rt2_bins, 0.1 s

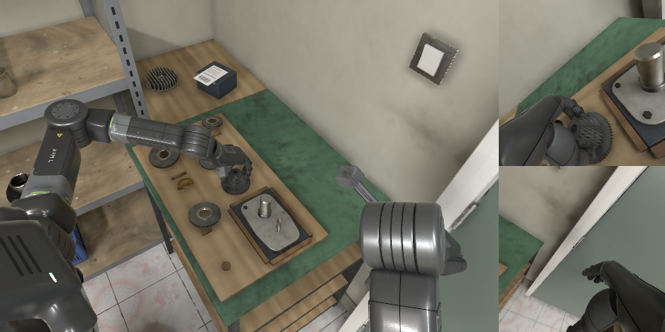R 580 -109 346, 0 0 -100, 100 0 0, 96, tips 15 -12 123, 21 106 124, 4 106 125, -13 107 122, -28 104 102. L 521 383 42, -1 0 -100, -99 -10 1, 47, tips 14 -16 124, 24 -78 125, 6 -77 125, -10 -40 63, -21 -39 57. Base. Camera 259 -204 842, 30 58 -76, 89 -45 2

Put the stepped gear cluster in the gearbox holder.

0 128 128 128 128 128 128 0 128 128 128 128 128 128 128 128 128 128 128 128 128 128 128 128 128 137 128 128 128 170 128 128 128 128 128 128 128 128 128 128 128 128 128 128 128 128 128 128
